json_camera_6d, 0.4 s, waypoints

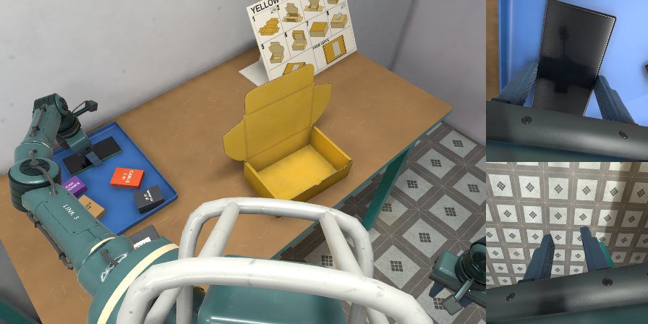R 410 274 784, 1 61 79, -83 -43 35, 35. L -441 -24 1128, 15 52 84, 60 63 -49, 74. Base. Camera 879, -1 -63 -78
{"right": {"position": [0.410, 0.274, 0.784], "rotation": [-0.558, 0.659, -0.505, -0.830, -0.434, 0.350], "gripper": 0.035}, "left": {"position": [-0.441, -0.024, 1.128], "rotation": [0.787, -0.578, 0.215, 0.599, 0.632, -0.492], "gripper": 0.074}, "base": [0.000, 0.000, 0.000]}

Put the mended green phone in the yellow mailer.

{"right": {"position": [0.410, 0.274, 0.783], "rotation": [-0.558, 0.659, -0.505, -0.830, -0.434, 0.350], "gripper": 0.035}, "left": {"position": [-0.441, -0.043, 1.106], "rotation": [0.788, -0.579, 0.209, 0.597, 0.638, -0.486], "gripper": 0.065}, "base": [0.000, 0.000, 0.000]}
